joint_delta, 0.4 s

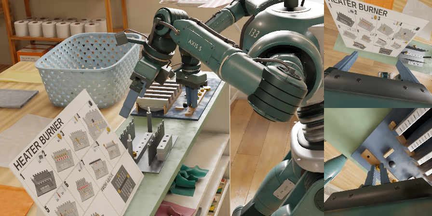R joints 92 73 -115 123 78 -71 -1, 345 -308 33, 0 0 -100, 80 -60 -1, 12. L joints -1 101 28 128 99 -82 39, 386 337 315, 47 -3 -88, -7 -100 -1, 110. Torso joints 373. Base. Camera 88 1441 792, 19 -90 -40, -98 -18 -5

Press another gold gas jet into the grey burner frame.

R531506529518538454500488
